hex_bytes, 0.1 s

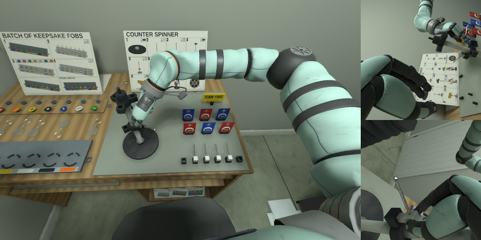R -130 371 275, -39 90 18, -44 0 -90, 4, tips 13 27 104, 13 50 105, 6 38 53. L -411 240 151, 10 80 59, -78 43 -45, 14, tips 12 -26 105, 20 -53 106, 6 -53 105. Base. Head -10 48. Camera 551, 1 79 61, 100 -2 0

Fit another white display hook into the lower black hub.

81C8018428167F87F5FFF800800800800800800800800800800800800800800800D1D800800800800800800800800800800800800800800
